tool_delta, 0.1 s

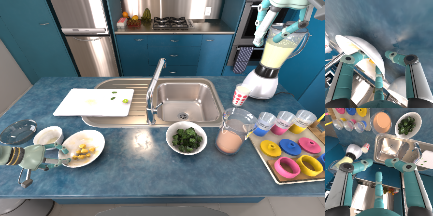R 262 134 410, 13 93 35, -94 0 34, 33, tips 0 -25 147, 21 12 146, -21 12 146. L -415 607 334, 52 77 37, -62 64 -45, 36, tips 0 25 147, 22 -13 146, -23 -13 146. Base. Head 0 43. Camera 642, 0 68 73, 100 0 0

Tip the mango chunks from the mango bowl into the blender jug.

R500500500500500500501t500499500i500500500m500500500 L500500500500500500492t500495500i496502500m504502500 B500500500
